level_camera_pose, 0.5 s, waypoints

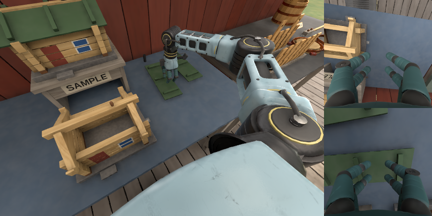R 41 479 550, 0 100 0, 34 0 -94, 29, tips 18 -22 130, 19 23 131, -19 23 131, -19 -23 131. L -420 228 82, 0 100 0, -80 1 -60, 33, tips 19 25 131, 19 -24 131, -19 -25 131, -19 24 131. Base. Camera 1338, 0 81 58, 100 0 0
R510620388500600500534500406029t500500500i500500500m500500500r500500500 L395557271500600500420501440033t500500500i500500500m500500500r500500500 B500500500

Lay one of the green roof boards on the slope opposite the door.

R510620387500600500534500406029 L395557270500600501420501440033 B532464545
